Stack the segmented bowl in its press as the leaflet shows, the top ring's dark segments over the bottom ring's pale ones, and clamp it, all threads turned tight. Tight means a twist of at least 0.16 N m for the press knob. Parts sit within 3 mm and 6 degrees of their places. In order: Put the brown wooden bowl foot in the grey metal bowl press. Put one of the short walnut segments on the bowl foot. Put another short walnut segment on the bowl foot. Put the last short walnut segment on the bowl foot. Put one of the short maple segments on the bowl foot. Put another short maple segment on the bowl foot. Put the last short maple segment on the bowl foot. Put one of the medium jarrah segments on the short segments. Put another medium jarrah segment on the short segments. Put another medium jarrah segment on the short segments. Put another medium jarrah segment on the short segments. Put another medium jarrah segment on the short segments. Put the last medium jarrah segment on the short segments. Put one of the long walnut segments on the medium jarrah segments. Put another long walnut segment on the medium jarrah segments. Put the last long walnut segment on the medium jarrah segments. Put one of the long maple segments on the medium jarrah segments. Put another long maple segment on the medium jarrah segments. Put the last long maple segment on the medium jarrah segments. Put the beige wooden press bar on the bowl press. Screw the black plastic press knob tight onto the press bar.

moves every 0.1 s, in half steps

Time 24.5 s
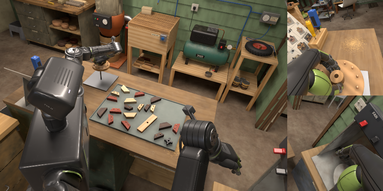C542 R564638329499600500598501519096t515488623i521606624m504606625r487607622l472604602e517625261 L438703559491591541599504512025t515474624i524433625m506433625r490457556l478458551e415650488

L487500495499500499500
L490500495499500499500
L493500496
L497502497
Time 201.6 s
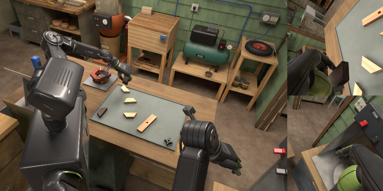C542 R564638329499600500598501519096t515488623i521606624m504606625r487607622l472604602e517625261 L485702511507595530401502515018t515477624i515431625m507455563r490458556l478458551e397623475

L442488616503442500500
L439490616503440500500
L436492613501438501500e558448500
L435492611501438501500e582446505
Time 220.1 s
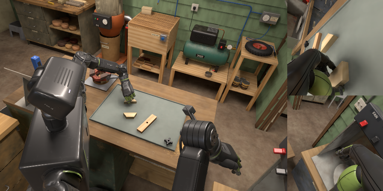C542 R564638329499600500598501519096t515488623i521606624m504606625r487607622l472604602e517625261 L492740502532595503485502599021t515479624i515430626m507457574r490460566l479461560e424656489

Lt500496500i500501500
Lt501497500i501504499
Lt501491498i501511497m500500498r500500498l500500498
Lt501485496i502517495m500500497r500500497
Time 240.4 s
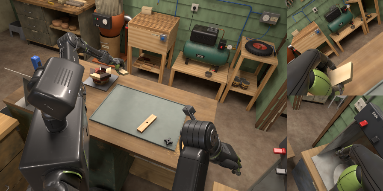C542 R564638329499600500598501519096t515488623i521606624m504606625r487607622l472604602e517625261 L473716556523597509453520414018t515477624i515431625m506456564r490459557l479459552e414627484

L451468574520448486500m500499498r499499499l500499499e451542497
L447466569520448484500e465536498
L434464567519442482500
L419464563516438479500
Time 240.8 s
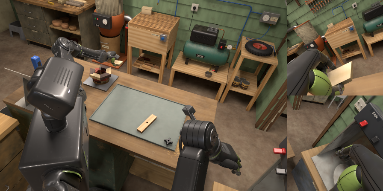C542 R564638329499600500598501519096t515488623i521606624m504606625r487607622l472604602e517625261 L463710571526592530488534407018t515477624i515431625m506455562r490458556l478459551e405634483

L407464553512438478500
L398464538502436479500
L388462521489434480500
L388468498475440485500e486474488
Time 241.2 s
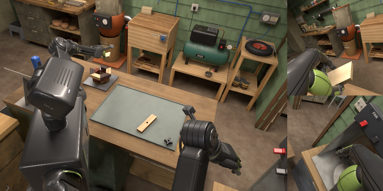C542 R564638329499600500598501519096t515488623i521606624m504606625r487607622l472604602e517625261 L441702580522588543538533414018t515477624i515431625m506455562r490458556l478459551e402633481

L400482470458452493500e479478484
L422500450446468496500e482488490
L459534456456484497500
L485562476477496499500
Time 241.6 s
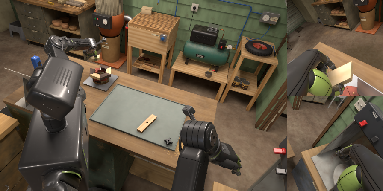C542 R564638329499600500598501519096t515488623i521606624m504606625r487607622l472604602e517625261 L424706572517597517562503421018t515477624i515431625m506455562r490458556l478459551e398630479

L500568489490500501500
L500550494
L500526497
L499506496
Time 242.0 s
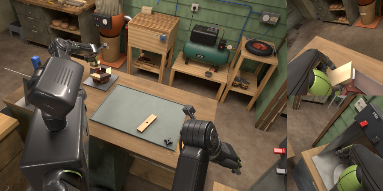C542 R564638330499600500598501519096t515488623i521606624m504606625r487607622l472604602e517625261 L424716571516598515562502421018t515477624i515431625m506455562r490458556l478459551e401634481

hold
hold
hold
L499502499
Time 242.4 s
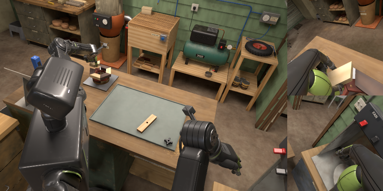C542 R564638329499600500598501519096t515488623i521606624m504606625r487607622l472604602e517625261 L423716571516598515562502421018t515477624i515431625m506455562r490458556l478459551e401634481

L500506497501500499500
L500508494
L499508493
L499506493
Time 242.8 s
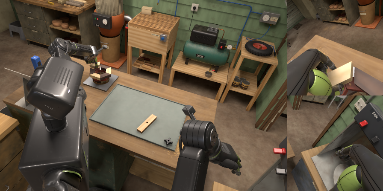C542 R564638329499600500598501519096t515488623i521606624m504606625r487607622l472604602e517625261 L424718570517597515562502421018t515477624i515431625m506455562r490458556l478459551e402635482

L500506494501498499500
L502506493
L503506492
L502504493
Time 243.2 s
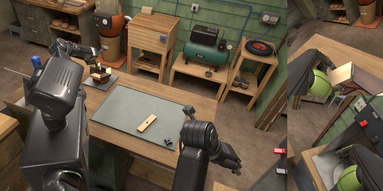C542 R564638329499600500598501519096t515488623i521606624m504606625r487607622l472604602e517625261 L424720569517597516562502422018t515477624i515431625m506455562r490458556l478459551e402635482

L502504496
L500502497
L500502497
L499504496
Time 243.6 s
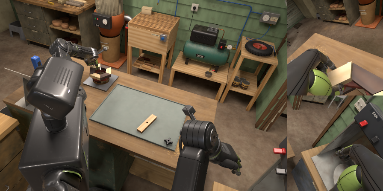C542 R564638329499600500598501519096t515488623i521606624m504606625r487607622l472604602e517625261 L425721569517597516562502422018t515477624i515431625m506455562r490458556l478459551e402635482

L497506497
L499506499
L499506499
Lt503483496r500499500
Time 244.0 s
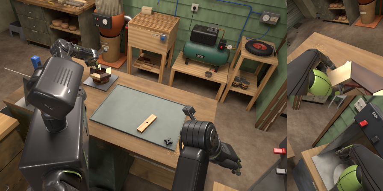C542 R564638329499600500598501519096t515488623i521606624m504606625r487607622l472604602e517625261 L425723569517597516562502422018t515477624i515431625m506455562r490458556l478459551e403636483

L499498499500500500500
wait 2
Lt501488497i501511497
Lt500496499i500503499
Lt500501500i500499500
Lt500502500i500498500
hold
Lt500503500i500497500
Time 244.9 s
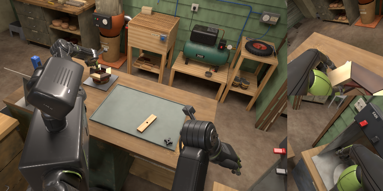C542 R564638329499600500598501519096t515488623i521606624m504606625r487607622l472604602e517625261 L425723569517597516562502422022t515479624i515429625m506455562r490457556l478459551e403636483

Lt500505500i500494500m500501503r500501502l500501501
Lt500504500m500502507r500503504l500501503
Lm500501508r500502506l501503504
Lm500500506r500501504l501501505
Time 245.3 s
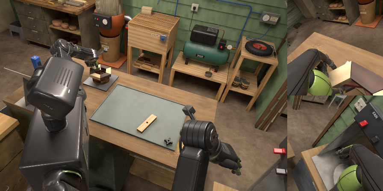C542 R564638329499600500598501519096t515488623i521606624m504606625r487607622l472604602e517625261 L425723569517597516562502422028t515483624i515423625m506457570r490460561l479461555e403636483

L497496497m500500505
L497494497r500500502l500500502
L499490499r500500502l500500502
L499476499r500500502
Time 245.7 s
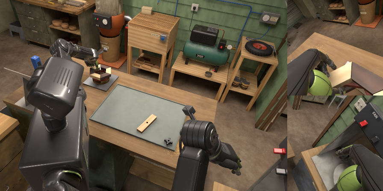C542 R564638329499600500598501519096t515488623i521606624m504606625r487607622l472604602e517625261 L424722569517597516562502422028t515484624i515423625m506457574r490460564l478461558e403636482

L499460499r500500502l501500502
L497440497r500500502
L506426495500504500500l500500501
L531422487500518500500
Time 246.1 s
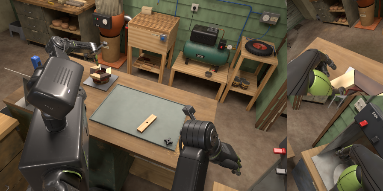C542 R564638329499600500598501519096t515488623i521606624m504606625r487607622l472604602e517625261 L425711569517597516562502421029t515484624i515423625m506457574r490460566l479461560e399631480

L563434476500534500500
L593458464500548500500
L613482454499558501500
L622496445499562501500
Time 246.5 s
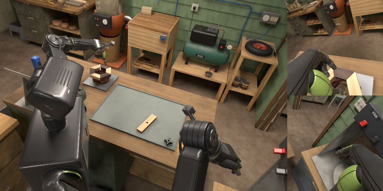C542 R564638329499600500598501519096t515488623i521606624m504606625r487607622l472604602e517625261 L447702560521598507526502404029t515484624i515423625m506457574r490460566l478461560e397628477

L619500440500562500500
L612502432500562500500
L610504424500562500500
L604506421500560500500
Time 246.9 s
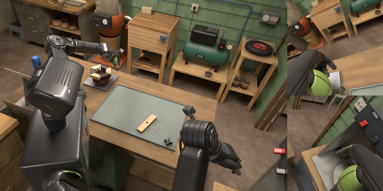C542 R564638329499600500598501519096t515488623i521606624m504606625r487607622l472604602e517625261 L469703548521598499486502401029t515484624i515423625m506457574r490460566l478461560e398629478

L603506414500562500500
L597508408501562499500
L592510405501560499500
L588510401500562500500
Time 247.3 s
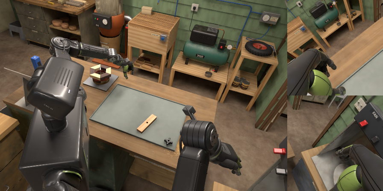C542 R564638329499600500598501519096t515488623i521606624m504606625r487607622l472604602e517625261 L491705528518598490443503418029t515484624i515423625m506457574r490460566l478461560e402633481

L581512396500564500500
L575514390500566500500
L570518387503566500500
L564520382503568500500
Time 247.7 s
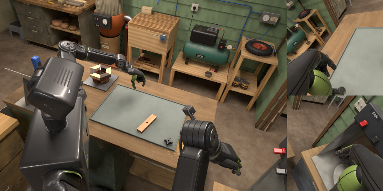C542 R564638329499600500598501519096t515488623i521606624m504606625r487607622l472604602e517625261 L509709501510598483408503460029t515484624i515423625m506457574r490460566l478461560e409639485

L557522380500570500500
L550524378501572499500
L543528377501574499500
L533534378501578499500
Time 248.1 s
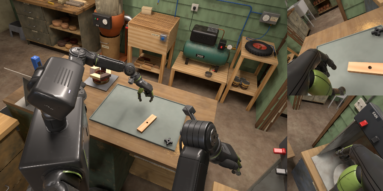C542 R564638329499600500598501519096t515488623i521606624m504606625r487607622l472604602e517625261 L519715475500598481401503514029t515484624i515423625m506457574r490460566l478461560e420649489

L526540385501576499500
L517546404501566499500
L508550424501556499500
L503548451500538500500
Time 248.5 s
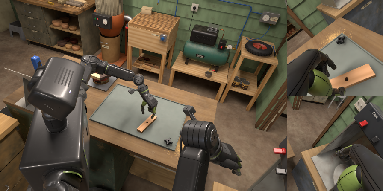C542 R564638329499600500598501519096t515488623i521606624m504606625r487607622l472604602e517625261 L523726456493598484418504557029t515484624i515423625m506457574r490460566l478461560e434661489

L499542473500520500500e530518497
L497524489500508500500e513504499
Le504504499
hold
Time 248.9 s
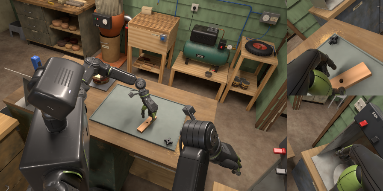C542 R564638329499600500598501519096t515488623i521606624m504606625r487607622l472604602e517625261 L523731454492598484422503562029t515484624i515423625m506457574r490460566l478461560e438663489

hold
L500516500
L503534500500498497500
L501538499
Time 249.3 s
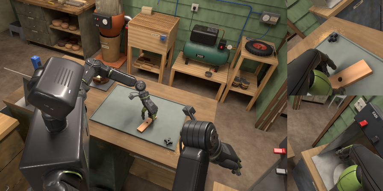C542 R564638329499600500598501519096t515488623i521606624m504606625r487607622l472604602e517625261 L523736454493598484421504561029t515484624i515423625m506457574r490460566l478461560e438665488

L499532499t500495500i500505500
L497520500
Li500505500
hold
Lt500492499i501509499m500500498r500500498l501500498
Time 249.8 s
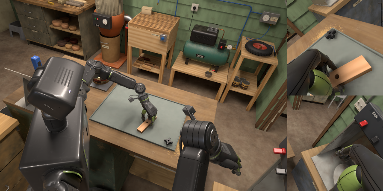C542 R564638329499600500598501519096t515488623i521606624m504606625r487607622l472604602e517625261 L523740454493598484421504561022t515479624i515428625m506457574r490460566l478461560e439667488

Lt501484497i502516497m500500497r500500497l501500497
Lt501481495i502518495m500500497r500500497
Lm500500497r500500497l501500497
L499498499t501480495i502520494m500500497r500500497
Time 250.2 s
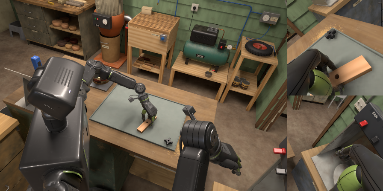C542 R564638329499600500598501519096t515488623i521606624m504606625r487607622l472604602e517625261 L523740455493598484421504561019t515477624i515430625m507457570r490460562l479461556e439667488

Lm500500497r500500497l501499498
Li503519495m500500497r500500497l500500498
L499494499
L499478499t502480495m500500497r500499497l500500498
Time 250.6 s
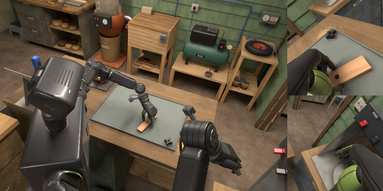C542 R564638329499600500598501519096t515488623i521606624m504606625r487607622l472604602e517625261 L523739455493598484421504561019t515477624i515430625m507457566r490460559l479461554e439667488

L499458499
L494436503500498500500
L490420512500492500500m500499498r500499499l500499499
L475416540500476500500
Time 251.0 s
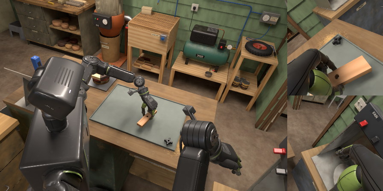C542 R564638329499600500598501519096t515488623i521606624m504606625r487607622l472604602e517625261 L522725457494598484418504558019t515477624i515430625m507456563r490459557l479460552e435662489

L458420570500458500500
L445430590500448500500m500499500r499499499l500499499
L435444600499444501500
L433454604499444501500e417438479
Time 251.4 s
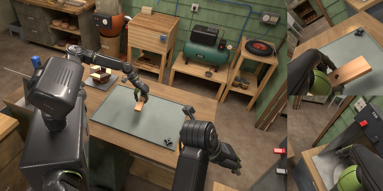C542 R564638329499600500598501519096t515488623i521606624m504606625r487607622l472604602e517625261 L510712477500598482402504521019t515477624i515430625m507455563r490458556l478459551e417646488

L429460606501444501500e423450474
L428466604501448501500e434452471
L423470605500448500500
L421474602500450500500
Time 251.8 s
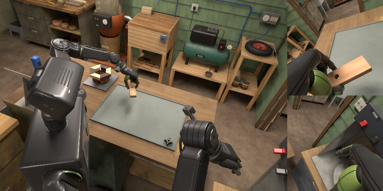C542 R564638329499600500598501519096t515488623i521606624m504606625r487607622l472604602e517625261 L496706498506598483401503486019t515477624i515430625m507455563r490458556l478459551e402635482

L418476600503452500500
L414478598501452501500
L411480595501452501500
L408482595501454501500
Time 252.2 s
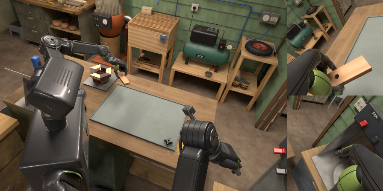C542 R564638329499600500598501519096t515488623i521606624m504606625r487607622l472604602e517625261 L476701523511599487415503448019t515477624i515430625m507455563r490458556l478459551e393629475

L407486594501456501500
L404488591500456500500
L403490584500456500500
L399494582501456501500
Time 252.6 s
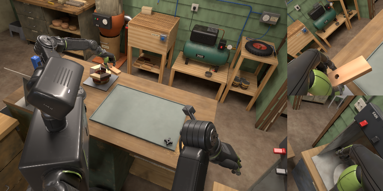C542 R564638329499600500598501519096t515488623i521606624m504606625r487607622l472604602e517625261 L458700540515598490433503425019t515477624i515430625m507455563r490458556l478459551e389627472

L400498578501458501500
L412504567501464501500
L425510554501468501500e508502506
L451522535501478501500e508510509
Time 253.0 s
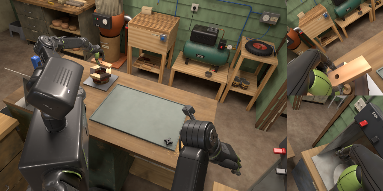C542 R564638329499600500598501519096t515488623i521606624m504606625r487607622l472604602e517625261 L439701556516599495457502410019t515477624i515430625m507455563r490458556l478459551e389628472

L473530518501488501500e505516509
L489520505e505508506
hold
hold
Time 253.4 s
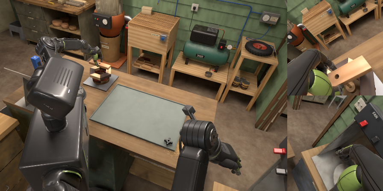C542 R564638329499600500598501519096t515488623i521606624m504606625r487607622l472604602e517625261 L435706559516599496462503408019t515477624i515430625m507455563r490458556l478459551e390630474

L500496497
hold
L500502497
L500506497500498497500
L500508497
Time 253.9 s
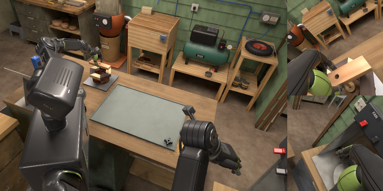C542 R564638329499600500598501519096t515488623i521606624m504606625r487607622l472604602e517625261 L435707559517599496462503407019t515477624i515430625m507455563r490458556l478459551e390630474

L500508497
L500506497
L499502499
L499502499
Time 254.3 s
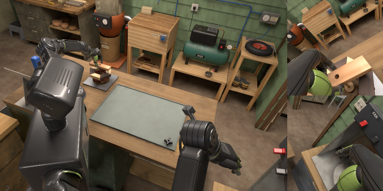C542 R564638329499600500598501519096t515488623i521606624m504606625r487607622l472604602e517625261 L435709559517598496463503407019t515477624i515430625m507455563r490458556l478459551e390631474

L500504497
L500506497
L497508497
L497506497
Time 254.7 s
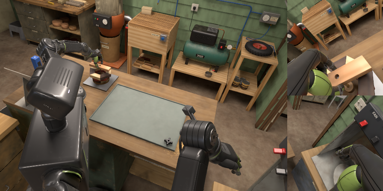C542 R564638329499600500598501519096t515488623i521606624m504606625r487607622l472604602e517625261 L435710559517598496463503407019t515477624i515430625m507455563r490458556l478459551e390632475

L500506497
L500506497
L499506499
L499506499
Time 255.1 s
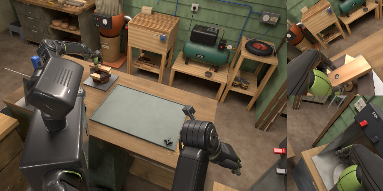C542 R564638329499600500598501519096t515488623i521606624m504606625r487607622l472604602e517625261 L435712559517598496463503407019t515477624i515430625m507455563r490458556l478459551e390634475

L500508497
L500508497
L500506497
L499506499
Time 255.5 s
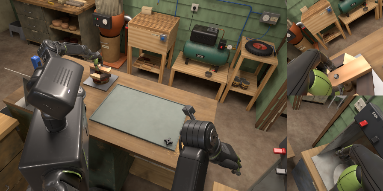C542 R564638329499600500598501519096t515488623i521606624m504606625r487607622l472604602e517625261 L435715559517598496463503407019t515477624i515430625m507455563r490458556l478459551e391635475

L499506499
L499506499
L499506496
L500506497
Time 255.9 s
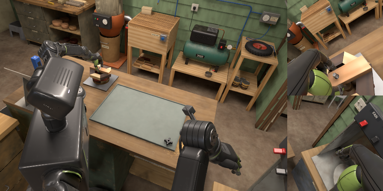C542 R564638329499600500598501519096t515488623i521606624m504606625r487607622l472604602e517625261 L435717559517598496463503407019t515477624i515430625m507455563r490458556l478459551e391636476

L500504497
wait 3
Lt501488498i501512498
Lt500498500i500502500
Lt500502500i500498500
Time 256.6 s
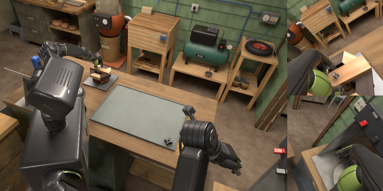C542 R564638329499600500598501519096t515488623i521606624m504606625r487607622l472604602e517625261 L435718559517598497463503407020t515478624i515430625m507455563r490458556l478459551e391637476

hold
L500498497
hold
Lt500505500i500495500m500501503r500501502l500501501
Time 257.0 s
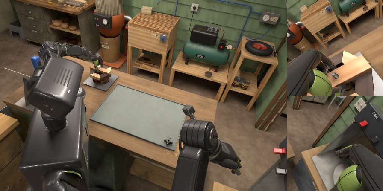C542 R564638330499600500598501519096t515488623i521606624m504606625r487607622l472604602e517625261 L435718559517598496463503407023t515480624i515427625m507455563r490458556l478459551e391636476

Lm500501507r500502506l501503503
Li500496500m500502507r500500505l501501505
Li500498500m500500506r500500503l501501504
Lm500500504r500500502
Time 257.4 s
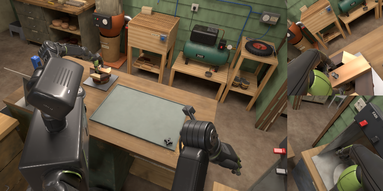C542 R564638329499600500598501519096t515488623i521606624m504606625r487607622l472604602e517625261 L435718559517598496463503407029t515484624i515422625m507457571r490459561l479461556e391636476

L499496499m500500503r500500502l500500502
L499488499r500500502l500500502
L500474497r500500502
L500456497r500500502l501500502
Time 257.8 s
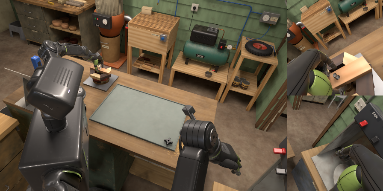C542 R564638329499600500598501519096t515488623i521606624m504606625r487607622l472604602e517625261 L435716559517598497463503407030t515485624i515422625m507457574r490459564l478461558e391635476

L500438494500502500500
L516434482500512500500t500495500i500505500r500501502l500500501
L548452452500532503500r500501501
L576472426501550504500i500505500e489494491
